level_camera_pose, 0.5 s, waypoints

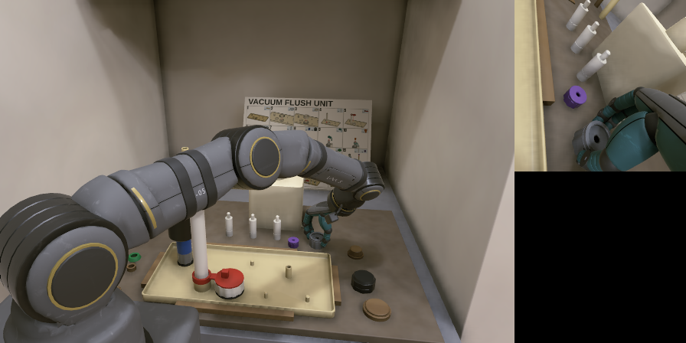R 141 503 753, 0 100 0, -58 0 82, 31, tips 13 18 104, 18 61 105, 3 62 105. Base. Camera 541, 0 40 92, 100 0 0
R535626438500600500442500582031t500500500i500500500m500500500 B500500500

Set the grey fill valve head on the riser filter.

R521608435500600500426500567016t501515497i500490498m500494499
